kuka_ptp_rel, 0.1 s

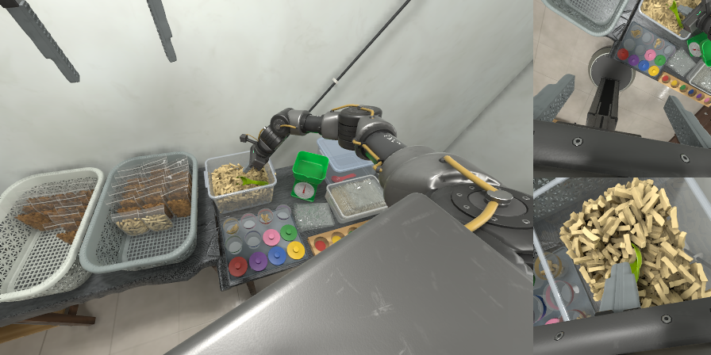R joints 66 37 -86 68 -46 6 -124, 639 -239 186, 24 49 -84, 87 -49 -4, 0. L joints 160 -11 -137 80 -27 76 -163, 457 -16 728, 0 0 -100, 0 -100 0, 110. Torso joints 900. Base. Head -30 52. Camera 116 -38 839, 53 -31 -79, -50 -87 0

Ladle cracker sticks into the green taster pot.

R: PTP_REL {A1 -0.59, A2 0.97, A3 0.36, A4 2.60, A5 -0.51, A6 -4.18, A7 3.88}
R: GRIP(37.7)
